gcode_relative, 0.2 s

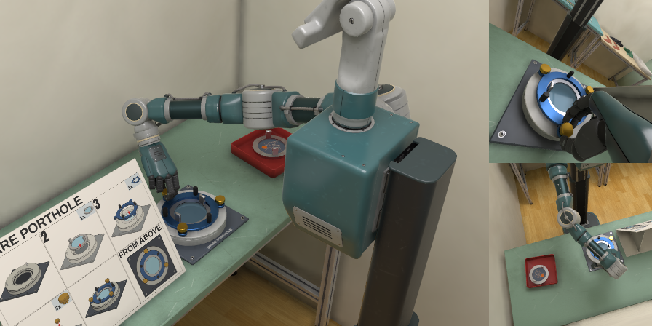R 560 -28 64, 1 0 -100, -95 32 -1, 19, tips 15 28 124, 24 63 125, 6 62 125, -10 40 61, -21 40 55. Base. Camera -365 870 1112, 48 -64 -60, -78 -62 3

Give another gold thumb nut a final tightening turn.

G91 G1 X-0.5 Y-0.4 Z-0.8 A0.2 B0.0 C-21.9 S4.0
M100 (thumb) 0.4 -0.1 0.0
M100 (index) 0.4 -0.8 -1.0
M100 (ring) 0.1 0.1 -1.8
M100 (little) -0.5 -0.9 -1.0
